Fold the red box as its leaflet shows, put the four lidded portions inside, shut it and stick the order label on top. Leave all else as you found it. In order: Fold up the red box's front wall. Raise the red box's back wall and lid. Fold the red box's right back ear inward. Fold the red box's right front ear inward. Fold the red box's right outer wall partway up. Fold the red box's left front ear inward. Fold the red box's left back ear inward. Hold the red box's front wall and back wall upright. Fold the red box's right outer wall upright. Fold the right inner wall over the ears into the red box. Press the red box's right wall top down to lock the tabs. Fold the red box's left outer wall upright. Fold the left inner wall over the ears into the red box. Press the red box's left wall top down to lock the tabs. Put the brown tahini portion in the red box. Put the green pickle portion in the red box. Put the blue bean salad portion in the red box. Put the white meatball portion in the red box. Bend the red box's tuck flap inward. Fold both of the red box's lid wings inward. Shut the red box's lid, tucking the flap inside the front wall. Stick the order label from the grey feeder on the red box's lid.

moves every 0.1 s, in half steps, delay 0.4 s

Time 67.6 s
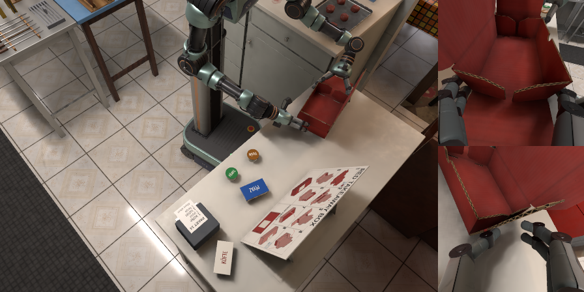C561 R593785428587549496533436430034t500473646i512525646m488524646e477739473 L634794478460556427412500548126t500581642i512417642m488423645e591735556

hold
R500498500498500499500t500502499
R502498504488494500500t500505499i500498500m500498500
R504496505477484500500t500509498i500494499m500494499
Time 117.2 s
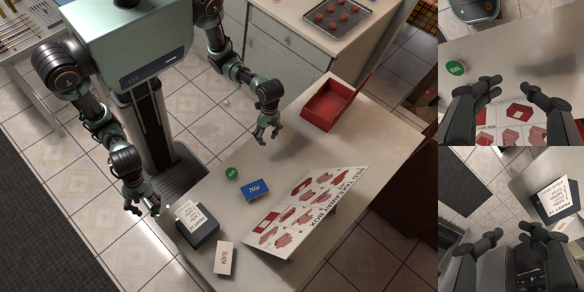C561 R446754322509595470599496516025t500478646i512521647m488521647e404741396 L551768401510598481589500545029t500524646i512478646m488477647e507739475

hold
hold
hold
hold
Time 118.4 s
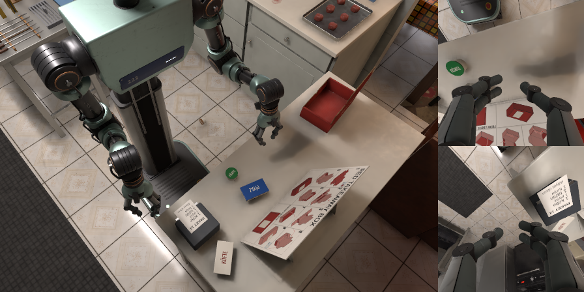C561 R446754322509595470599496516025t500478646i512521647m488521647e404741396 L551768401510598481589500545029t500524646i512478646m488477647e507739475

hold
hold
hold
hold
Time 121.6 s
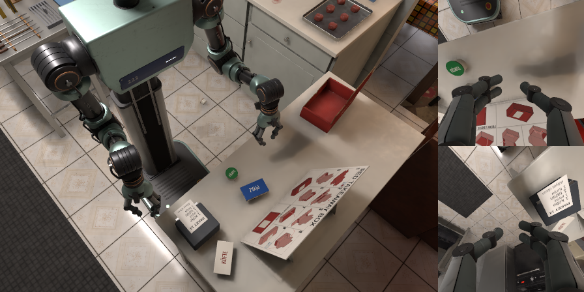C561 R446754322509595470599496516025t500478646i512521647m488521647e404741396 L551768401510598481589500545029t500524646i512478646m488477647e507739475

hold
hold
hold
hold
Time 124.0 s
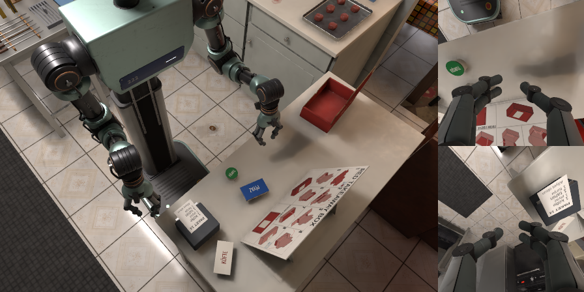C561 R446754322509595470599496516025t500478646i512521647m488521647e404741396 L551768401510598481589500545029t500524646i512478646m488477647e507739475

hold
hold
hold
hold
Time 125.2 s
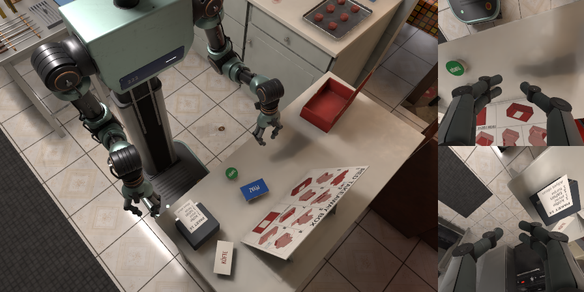C561 R446754322509595470599496516025t500478646i512521647m488521647e404741396 L551768401510598481589500545029t500524646i512478646m488477647e507739475

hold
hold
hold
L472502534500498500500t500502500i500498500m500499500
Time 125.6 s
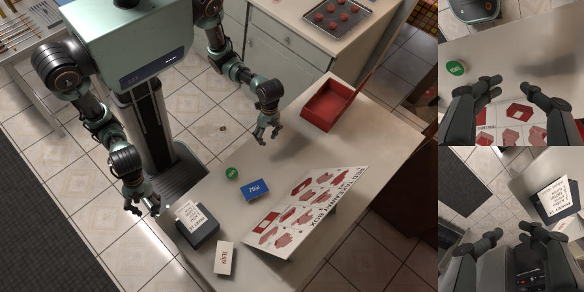C561 R446754322509595470599496516025t500478646i512521647m488521647e404741396 L551768401510598481589500545029t500524646i512478646m488477647e507739475

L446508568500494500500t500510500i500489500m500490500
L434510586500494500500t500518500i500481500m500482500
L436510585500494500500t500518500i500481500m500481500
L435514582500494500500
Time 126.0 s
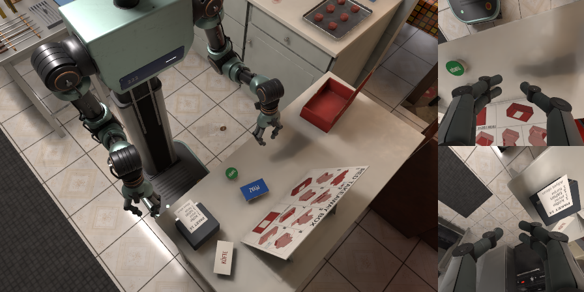C561 R446754322509595470599496516025t500478646i512521647m488521647e404741396 L551768401510598481589500545029t500524646i512478646m488477647e507739475

L436518580499494502500
L438530577
L442544570500498500500t500501500
L444554567
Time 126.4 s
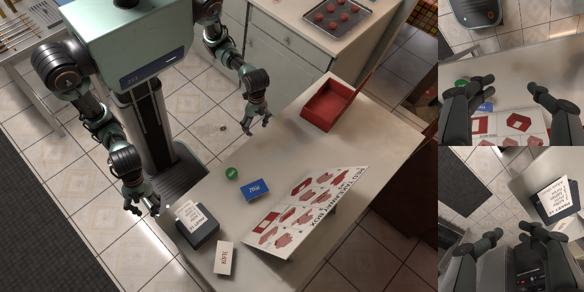C561 R446753322509595469599496516025t500478646i512521647m488521647e403741396 L540770416511598482587500549060t500539646i512462647m488462647e501734496

L447556563
L466534540
L486512515
hold
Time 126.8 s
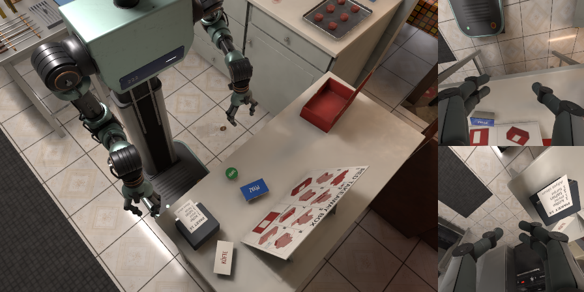C561 R446754322509595470599496516025t500478646i512521647m488521647e403741395 L527777432511598482586500551071t500545646i512456646m488456647e493721517

L501500498
hold
hold
L498500499
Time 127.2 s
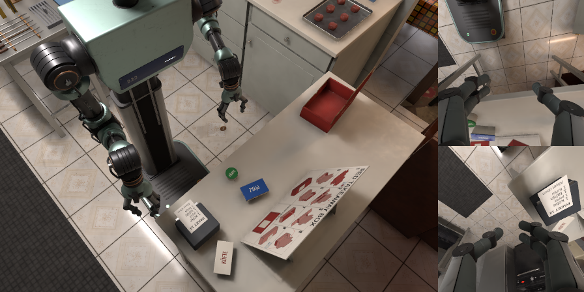C561 R445753322509595469599496516025t500478646i512521647m488521647e404741395 L520784441511598482586500551071t500545646i512456646m488456647e484714523

hold
hold
hold
L501506533516498512500t500509500i500491500m500491500
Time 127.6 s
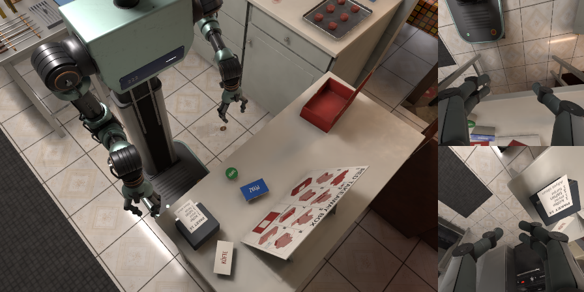C561 R446754322509595469599496516025t500478646i512521647m488521647e404741395 L520784440511598482586500551071t500545646i512456646m488456647e484714523

L502512565533494523500t500515500i500486500m500486500
L508516582543492529500
L507516584543492529500
L505516583543494529500i500497500
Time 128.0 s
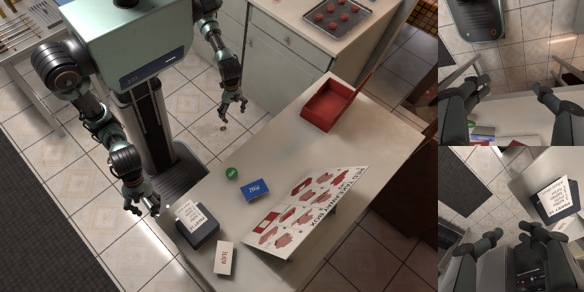C561 R446754322509595469599496516025t500478646i512521647m488521647e404741395 L520785440511598482586500551071t500545646i512456646m488456647e483714523

L503516582543494529500
L503516582543492529500
L504516580541492528500
L505518583541492528500
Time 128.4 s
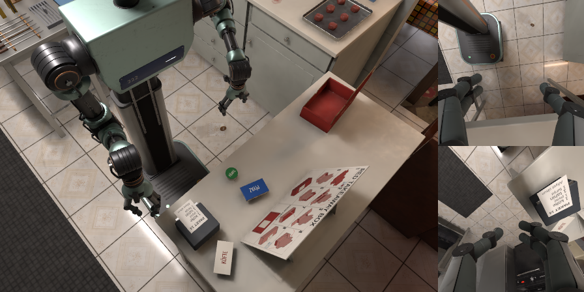C561 R446753322509595469599496516025t500478646i512521647m488521647e403741395 L521788456493599508583501556098t500559646i512443647m488443647e503711525

L502516577538494526500
L501510548524496518500
L498502518
hold
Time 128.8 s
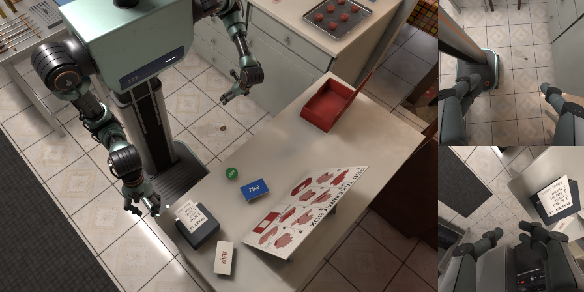C561 R446754322509595469599496516025t500478646i512521647m488521647e404741395 L521791474472589536580501560100t500560646i512442647m488442647e511712522

hold
B499500500
B492500500
B478499500
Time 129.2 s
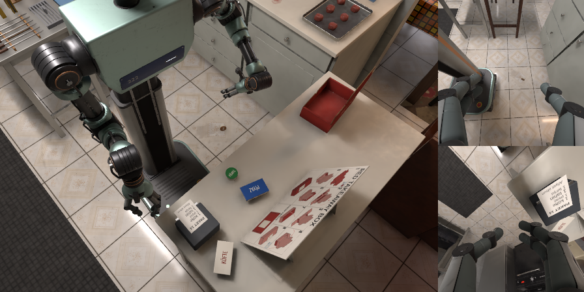C561 R446753322509595469599496516025t500478646i512521647m488521647e404741395 L521794485459577550577501563100t500560646i512442647m488442647e511715519

B462499500
B450499500
B442499500
B439498500
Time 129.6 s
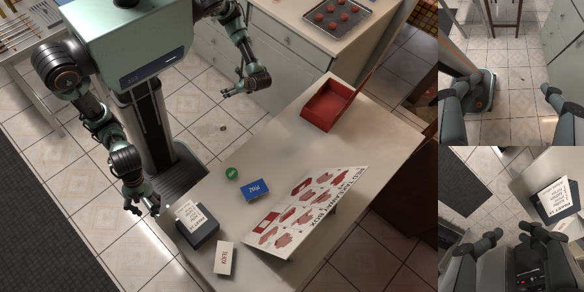C561 R446754323508595470599496516025t500478646i512521647m488521647e403741396 L521794485459577550578500563100t500560646i512442647m488442647e510715520

B444498500
B451498500
B464499499
B480500500
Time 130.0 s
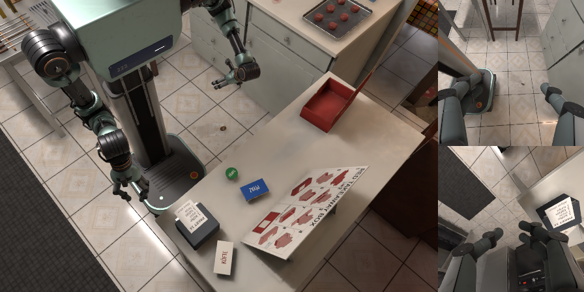C561 R433753338509595469599496516025t500478646i512521647m488521647e390741411 L508793500459577550578500563100t500560646i512442647m488442647e498715535

hold
hold
hold
hold
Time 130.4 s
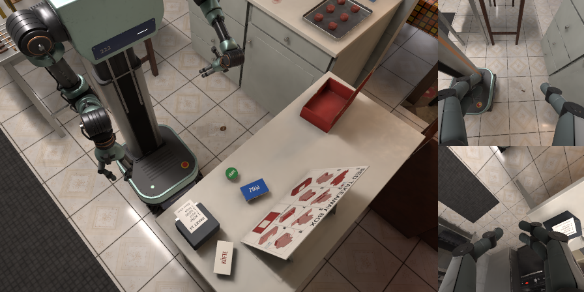C561 R419753354509595469599496516025t500478646i512521647m488521647e377741426 L494793516460577549578500563100t500560646i512442647m488442647e485715550

hold
hold
hold
hold
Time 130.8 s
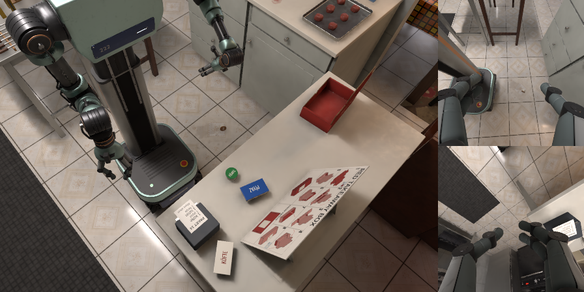C561 R420754354508595470599496516025t500478646i512521647m488521647e377741427 L495794516459577550578500563100t500560646i512442647m488442647e484715551

hold
hold
hold
R496502502 L497502501
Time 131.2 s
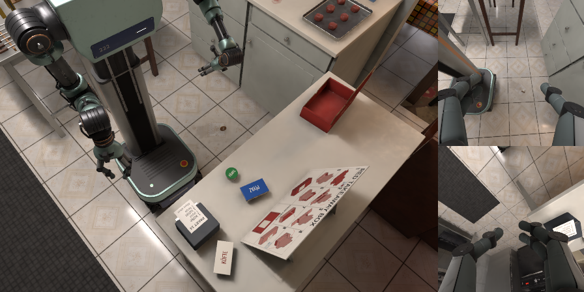C561 R419753355509595469599496516025t500478646i512521647m488521647e377741428 L494793517460577550578500563100t500560646i512442647m488442647e484715551

R497508501e500510500 L497508501e500510500
R497518501e501520498 L497516501e502518501
R498526499e501528498 L500524500e503526502
R498532499e500534500 L500532500e502532501
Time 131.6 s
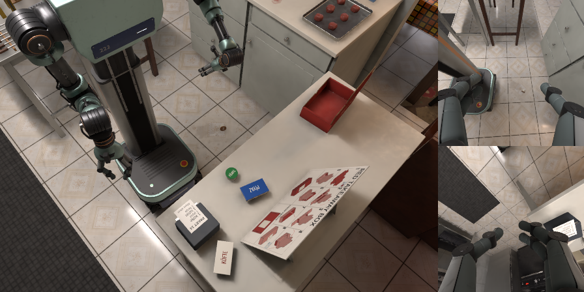C561 R419754354509595470599496516025t500478646i512521647m488521647e377741427 L494794516459577550578500563100t500560646i512442647m488442647e484715551

R497538501e500540500 L498538499e500540500
R497544501e499544502 L497544501e498546499
R497550501e496544502 L497550501e495550497
R497554501e495544504 L497554501e492554495
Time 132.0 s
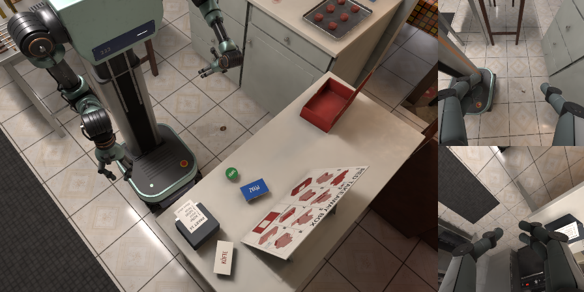C561 R419757354509595469599496516025t500478646i512521647m488521647e376744428 L494797517459577550578500563100t500560646i512442647m488442647e484719551

R497548501e499544502 L498546499e497548498
R498544499e500544500 L500544500e500544500
R500544500e500544500 L500544500e500544500
R500542500e500542500 L497542501e498542499
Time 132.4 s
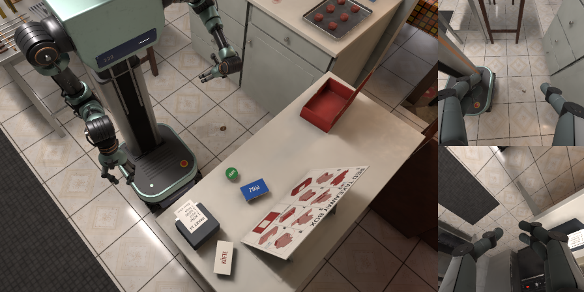C561 R419767354509595469599496516025t500478646i512521647m488521647e376753428 L494807517459577550578500563100t500560646i512442647m488442647e483728550

R497540501e500542500 L497540501e500542500
R497542501e500542500 L497540501e500542500
R497540501e500542500 L498540499e502542501
R497540501e501544498 L498538499e502542501
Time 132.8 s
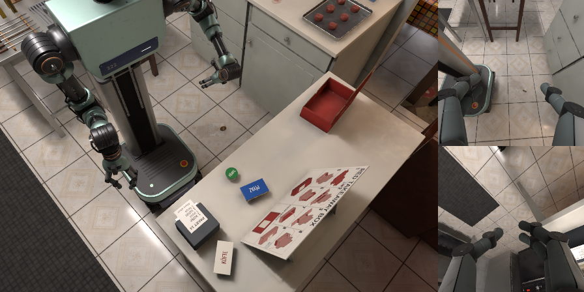C561 R419777354509595469599496516025t500478646i512521647m488521647e376762428 L494817516459577550578500563100t500560646i512442647m488442647e483738550

R498540499e501544498 L500540500e502542501
R498542499e500544500 L499542502e500544500
R499542502e502542501 L497542501e500542500
R497540501e502542501 L497540501e502540501
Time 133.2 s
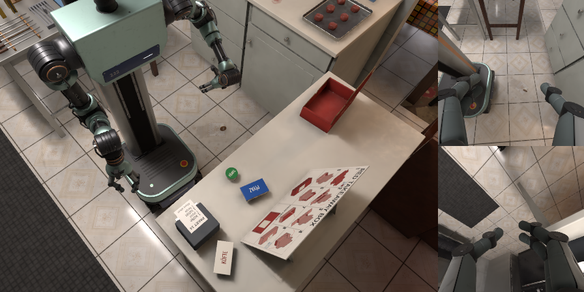C561 R419786354509595470599496516025t500478646i512521647m488521647e376771428 L494826516459577550578500563100t500560646i512442647m488442647e482747550

R497542501e500542500 L497542501e500544500
R498542499e500544500 L500542500e500544500
R498542499e501544498 L498540499e502544501
R498544499e500544500 L500542500e500544500
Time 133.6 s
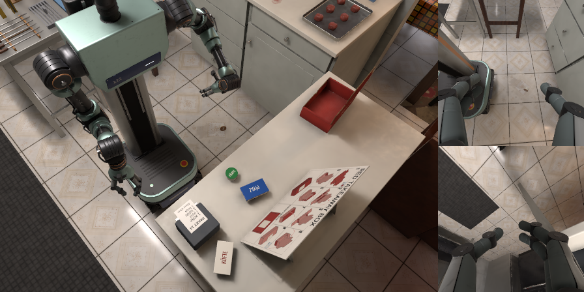C561 R419794354509595469599496516025t500478646i512521647m488521647e376780428 L494834517459577550578500563100t500560646i512442647m488442647e483756550

R499542502e500542500 L499540502e500542500
R499544502e499542502 L498544499e498544499
R497540501e500542500 L498540499e500542500
R497542501e500544500 L498542499e500544500
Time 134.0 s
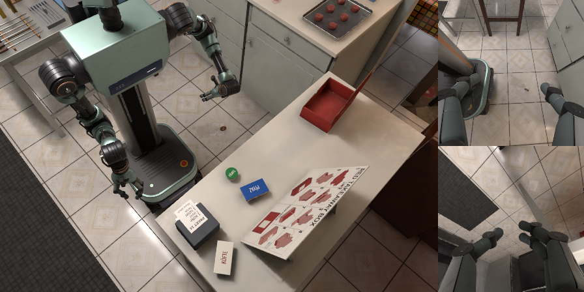C561 R419803354509595469599496516025t500478646i512521647m488521647e376789428 L494843516459577550578500563100t500560646i512442647m488442647e483765550

R497542501e500544500 L499542502e502544501
R500542500e500544500 L499542502e500544500
R498540499e501542498 L499540502e500542500
R498540499e501542498 L498538499e502542501
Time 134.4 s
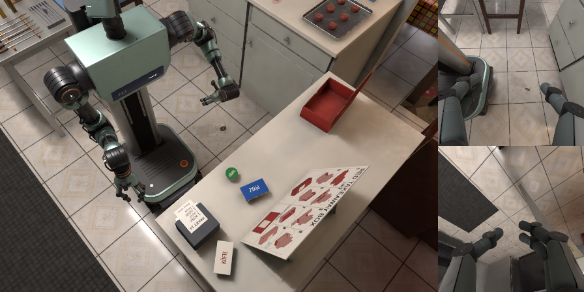C561 R419812354509595469599496516025t500478646i512521647m488521647e376798428 L494852516459577550578500563100t500560646i512442647m488442647e482774550

R497540501e500542500 L498540499e502542501
R499542502e500544500 L498542499e500544500
R499544502e500544500 L499544502e500546500
R500544500e500544500 L500542500e500544500
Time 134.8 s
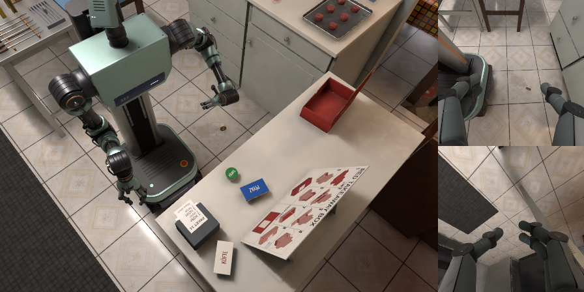C561 R419821354509595469599496516025t500478646i512521647m488521647e376807428 L494861517459577550578500563100t500560646i512442647m488442647e483783550

R498542499e500542500 L500540500e502542501
R498538499e501542498 L498538499e502540501
R497532501e505542496 L497532501e506536506
R497526501e506538494 L497526501e507530507
